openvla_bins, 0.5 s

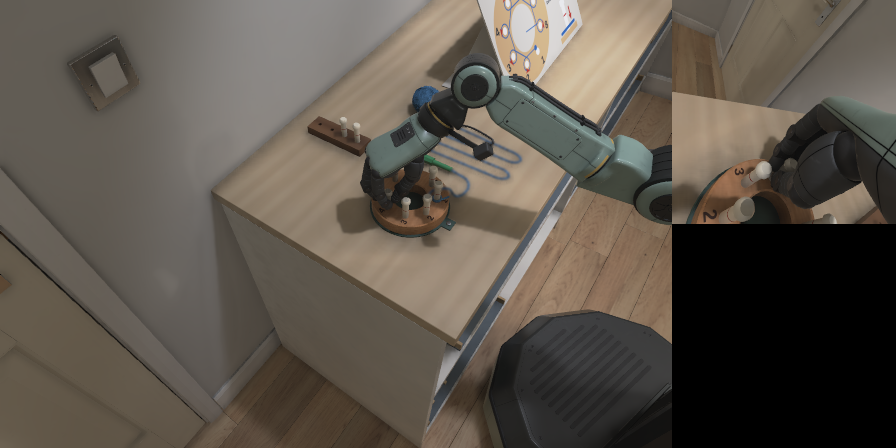R 103 -51 894, 1 59 81, -98 17 -11, 0, tips 19 48 147, 31 64 149, 8 65 149, -14 52 67. Base. Camera 1539, -9 -61 -79

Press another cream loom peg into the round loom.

127 124 122 128 128 128 94 126 99 133 130 151 131 128 151 131 128 125 137 128 128 128
